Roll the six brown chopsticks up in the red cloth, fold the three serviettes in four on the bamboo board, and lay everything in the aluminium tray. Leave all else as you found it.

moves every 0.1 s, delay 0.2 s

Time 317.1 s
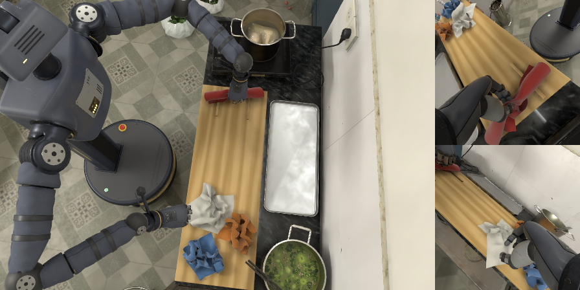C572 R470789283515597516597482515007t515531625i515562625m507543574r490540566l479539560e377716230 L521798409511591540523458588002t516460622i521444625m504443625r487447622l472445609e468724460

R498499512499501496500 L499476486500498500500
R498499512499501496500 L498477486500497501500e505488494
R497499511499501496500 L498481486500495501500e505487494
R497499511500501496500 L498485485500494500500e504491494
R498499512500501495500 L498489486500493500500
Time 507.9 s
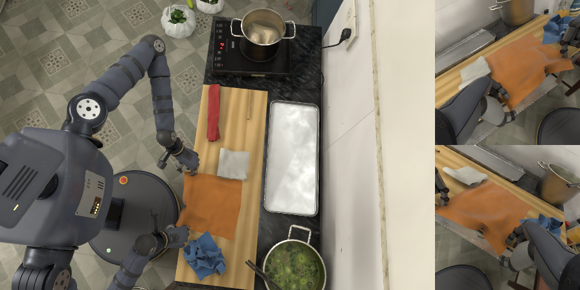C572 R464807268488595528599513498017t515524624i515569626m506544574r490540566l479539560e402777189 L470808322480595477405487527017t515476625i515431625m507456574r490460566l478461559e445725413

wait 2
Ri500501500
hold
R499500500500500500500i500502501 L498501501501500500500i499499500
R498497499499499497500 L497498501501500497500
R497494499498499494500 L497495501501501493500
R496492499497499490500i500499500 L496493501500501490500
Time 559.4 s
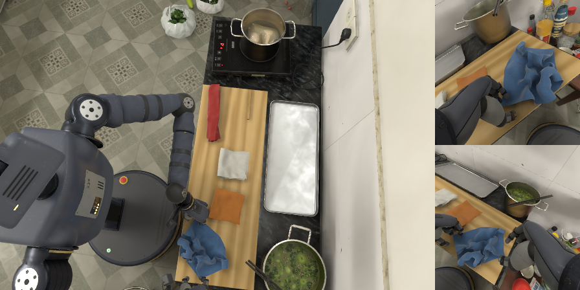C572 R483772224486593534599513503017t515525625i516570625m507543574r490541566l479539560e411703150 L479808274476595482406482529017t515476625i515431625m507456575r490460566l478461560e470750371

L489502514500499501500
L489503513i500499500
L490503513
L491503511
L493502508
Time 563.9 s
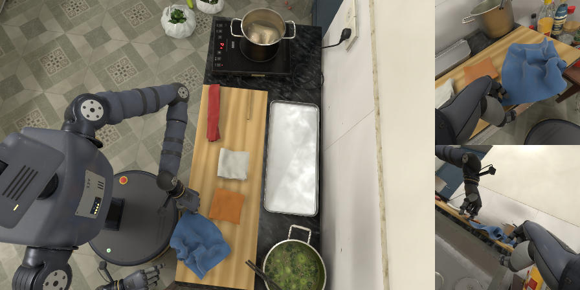C572 R447811231575555536554417515017t515525625i516570625m507543574r490541566l479539560e405745159 L471808283477595480405483528017t515476625i515431625m507456574r490460566l478461560e464750381

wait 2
Li500499501
hold
L500501500
L500499499
L502497498
L505497497
L507498495
L508500495i500501500
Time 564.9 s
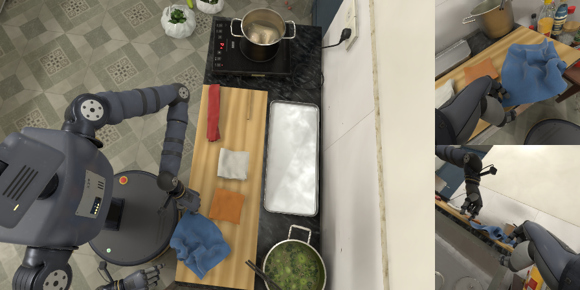C572 R447811231575556536554417515017t515525625i516570625m507543574r490541566l479539560e405745158 L472807283477595480405483528018t515476625i515430626m507456574r490460566l478461560e465750380

L508501495
L505503497
L502505499
hold
hold
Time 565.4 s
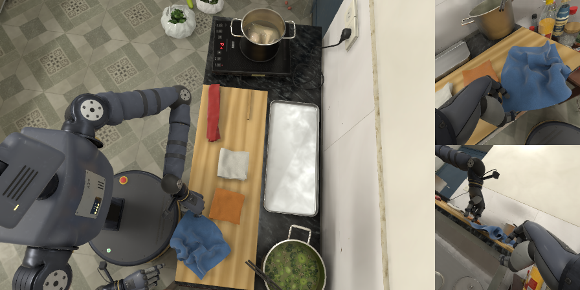C572 R447811231575556536554417515017t515525625i516570625m507543574r490541566l479539560e405745158 L475808280477595480405483528017t515476625i515431626m507456574r490460566l478461560e466749378

L497503501i499498500e501499500
L495503503
L493503505
L491503507500500500500
L491503507
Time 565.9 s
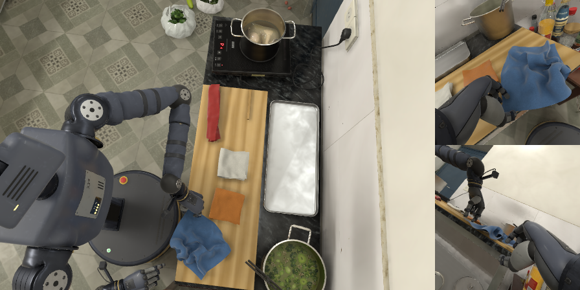C572 R447811231575555536554417515017t515525625i516570625m507543574r490541566l479539560e405745158 L475808281477595480405483528017t515476625i515431626m507456575r490460566l478461560e466749378

L491503507
L491503507501499500500i500500499
L491503507
L491503507500500500500
L492502507
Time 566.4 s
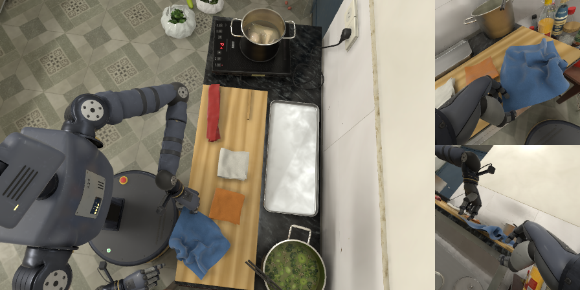C572 R447811231575555536554417515017t515525625i516570625m507543574r490541566l479539560e405745158 L470808284479596479405485527017t515476625i515431625m507456575r490460566l478461560e464750381

L492502507500500500500
L492502506i499500501
L493502505
L495502504500500500500
hold
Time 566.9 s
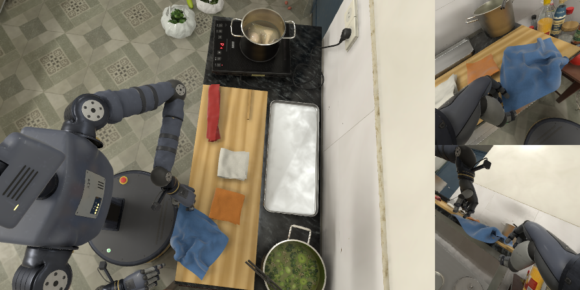C572 R447811231575555536554417515017t515525625i516570625m507543574r490541566l479539560e405745158 L467808287480596479405486528018t515476625i515430625m507456575r490460566l478461560e461751384

L498503502
hold
hold
hold
hold
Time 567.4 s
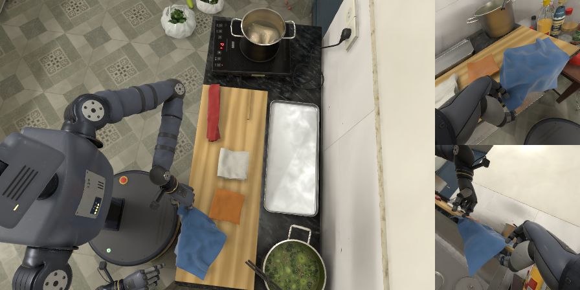C572 R447811231575555536554417515017t515525625i516570625m507543574r490541566l479539560e405745158 L466808287480596478405487528017t515476625i515430625m507456574r490460566l478461560e461751385

hold
Li500501500
hold
hold
hold
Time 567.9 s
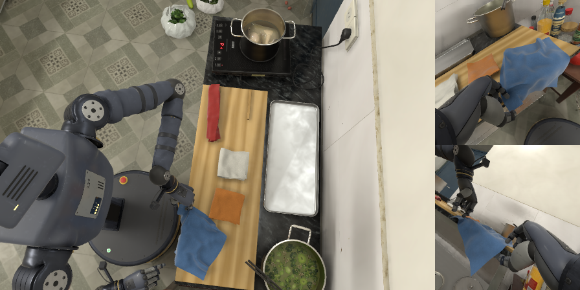C572 R447811231575555536554417515017t515525625i516570625m507543574r490541566l479539560e405745158 L466808287480596478405487528017t515476625i515430625m507456574r490460566l478461560e461751385

hold
hold
hold
Li500501500
hold
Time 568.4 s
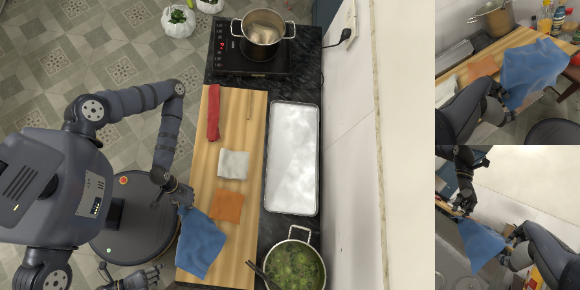C572 R447811231575555536554417515017t515525625i516570625m507543574r490541566l479539560e405745158 L466808287480596478405487528017t515476625i515431625m507456574r490460566l478461560e461751385

hold
hold
hold
hold
hold
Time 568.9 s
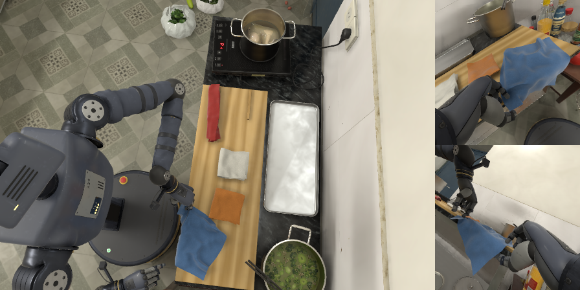C572 R447811231575555536554417515017t515525625i516570625m507543574r490541566l479539560e405745158 L466808287480596478405487528017t515476625i515431625m507456574r490460566l478461560e461751385

R502498500499500503500
R504495500499501506500
R506491499498502510500
R507489500497502513500
R508489500497502515500
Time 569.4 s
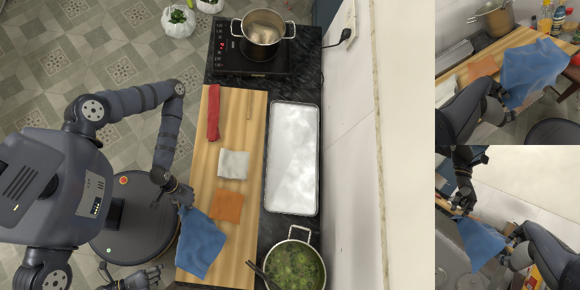C572 R448810231572560535559421516017t515525625i516570625m507543574r490541566l479539560e404743157 L466808287480596478405487528017t515476625i515431625m507456574r490460566l478461560e461751385

R508489500498501515500
R508488499498501515500
R508488499497502514500
R508490500497502514500e498482495 Li500499500
R508492501498502515500
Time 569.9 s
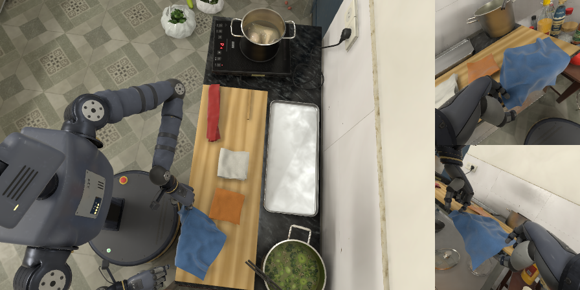C572 R452805230553580529579441517017t515525625i516570625m507543574r490541566l479539560e400731152 L466808287480596478405487528017t515476625i515431625m507456574r490460566l478461560e461751385

R508494501499502515500
R508496502499502514500
R508498502499503515500
R509500503499503515500
R509500503499503515500
